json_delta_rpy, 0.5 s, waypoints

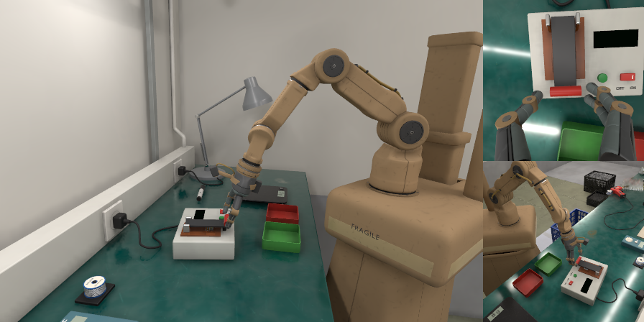R 386 -238 90, 28 -19 -94, -56 -83 0, 58, tips 0 -36 123, 10 37 123, -10 36 123. Camera 779 336 422, -58 -78 -25, -81 59 3

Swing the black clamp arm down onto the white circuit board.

{"arm": {"position": {"x": -25.5, "y": 17.4, "z": 65.3}, "rotation": {"roll": 0.1, "pitch": -0.1, "yaw": 0.0}, "grip": 0.66, "thumb": {"thumb_x": 0.0, "thumb_y": -7.0, "thumb_z": -0.6}, "index": {"index_x": 0.0, "index_y": 4.9, "index_z": -0.3}, "middle": {"middle_x": 0.0, "middle_y": 7.4, "middle_z": -0.7}}}
